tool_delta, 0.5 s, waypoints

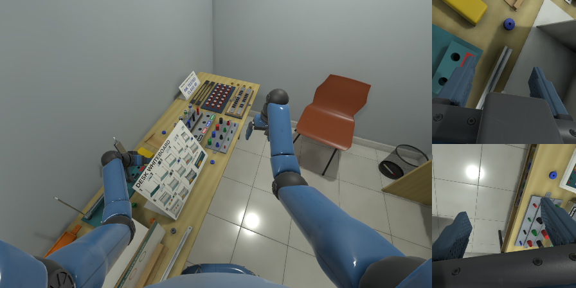R 196 645 553, -12 99 4, -99 -12 -2, 94. L -373 811 526, 22 84 50, 97 -21 -8, 75. Base. Head 0 52. Camera 957, 0 78 62, 100 0 0

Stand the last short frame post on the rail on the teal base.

R500500500 L449505517504496540500 B500500500 E500500
